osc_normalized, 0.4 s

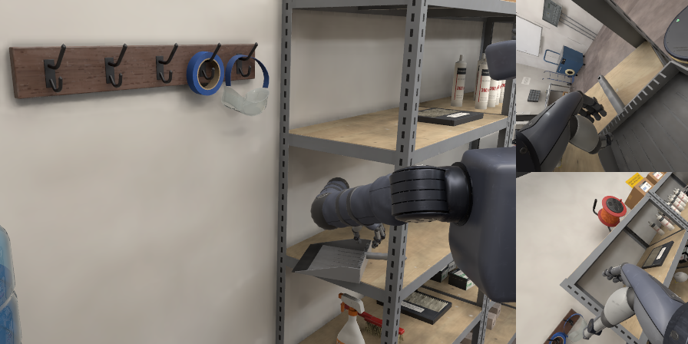R 336 -98 742, 30 95 9, 93 -31 17, 96, tips 15 -12 123, 21 106 124, 4 106 125, -13 107 122, -28 104 102. L 670 146 74, 39 -10 -91, 38 92 6, 33, tips 15 -23 124, 21 -71 126, 4 -71 126, -13 -72 122, -28 -73 109. Camera -882 602 730, 96 -6 -26, -6 -100 1

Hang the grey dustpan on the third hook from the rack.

[0.000, 0.000, 0.000, 0.000, 0.000, 0.000, -1.00, 0.000, 0.000, 0.000, 0.000, 0.000, 0.000, 0.000, 0.000, 0.000, 0.000, 0.000, 0.000, 0.000, 0.000, 0.000, 0.050, -0.033, -0.163, 0.009, -0.006, -0.001, 0.31, 0.000, 0.000, 0.000, 0.000, 0.000, 0.000, 0.000, 0.000, 0.000, 0.000, 0.000, 0.000, 0.000, 0.000, 0.000]
